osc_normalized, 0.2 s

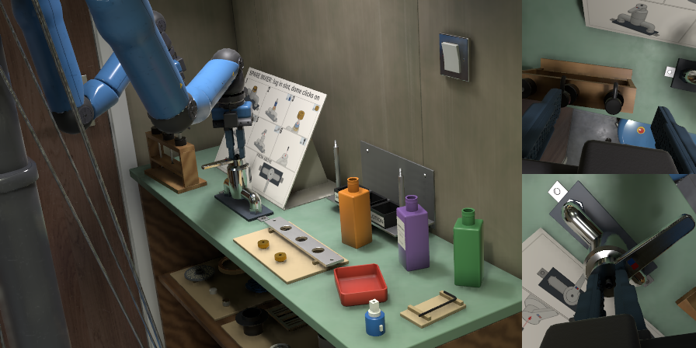R 470 99 144, -1 0 -100, -79 61 1, 15. L 442 335 237, 24 8 -97, -7 -99 -10, 94. Base. Camera -453 -1584 801, 47 81 -35, 84 -54 -10

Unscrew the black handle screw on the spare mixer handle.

[0.000, 0.000, 0.000, -0.002, 0.001, -0.008, 0.68, 0.000, 0.000, 0.000, 0.000, 0.000, 0.000, -1.00, 0.000, 0.000, 0.000]
